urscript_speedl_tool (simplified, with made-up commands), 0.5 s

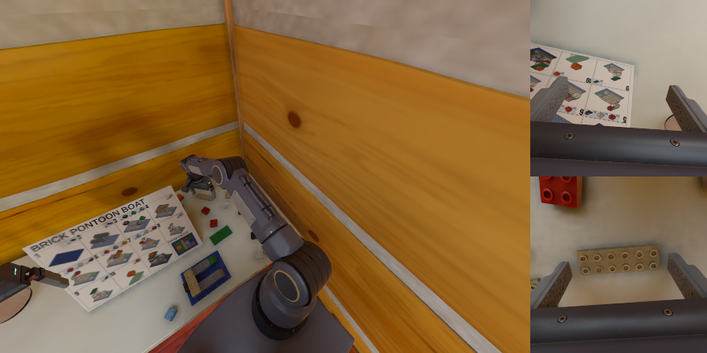R -324 756 570, 0 100 0, -98 0 22, 108. L -536 493 62, 0 100 0, -74 0 -68, 110. Base. Camera 1524, 0 73 68, 100 0 0

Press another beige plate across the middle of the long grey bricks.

right: speedl(in_tool([0.001, -0.001, 0.026, 0.00, 0.00, 0.00]), a=5)
right: rq_move(98)
left: speedl(in_tool([0.000, 0.000, 0.000, 0.00, 0.00, 0.00]), a=5)
left: rq_move(0)
set_base([0.000, 0.000, 0.000])
